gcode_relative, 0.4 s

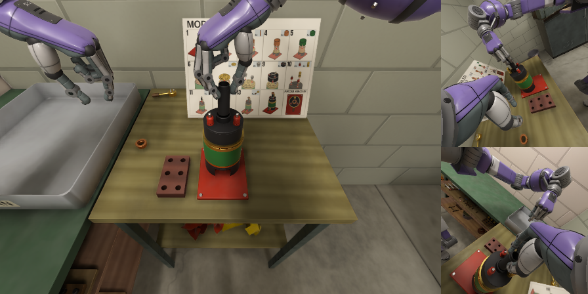R 488 -6 237, -1 0 -100, -18 98 0, 17, tips 15 29 124, 25 61 125, 6 61 124, -10 43 56. L 472 224 232, -1 0 -100, -26 97 0, 12, tips 15 -28 124, 15 -66 125, 7 -44 74, -10 -40 66. Base. Head 0 48. Camera 187 0 411, 67 0 -74, 0 -100 0

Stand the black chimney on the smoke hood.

T1 G91 G1 X0.0 Y0.0 Z-7.9 A0.0 B0.0 C0.0 S1.4
T2 G91 G1 X0.0 Y0.0 Z0.0 A0.0 B0.0 C0.0 S12.0
